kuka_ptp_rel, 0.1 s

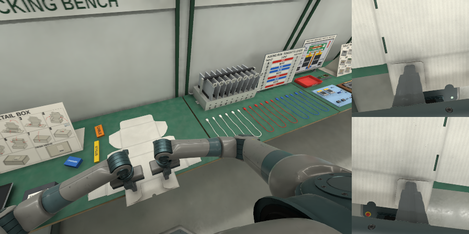R joints 40 27 -75 115 46 -98 78, 423 -82 24, 0 0 -100, 1 -100 0, 0. L joints 41 27 -76 115 46 -97 80, 422 82 24, 0 0 -100, 0 -100 0, 0. Torso joints 825. Base. Camera 131 -27 771, 65 -24 -72, -34 -94 0

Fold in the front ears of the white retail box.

R: PTP_REL {A1 0.11, A2 0.05, A3 0.12, A4 0.12, A5 0.21, A6 -0.15, A7 0.00}
R: GRIP(0.3)
L: PTP_REL {A1 0.11, A2 0.06, A3 0.13, A4 0.11, A5 0.22, A6 -0.15, A7 -0.02}
L: GRIP(0.1)
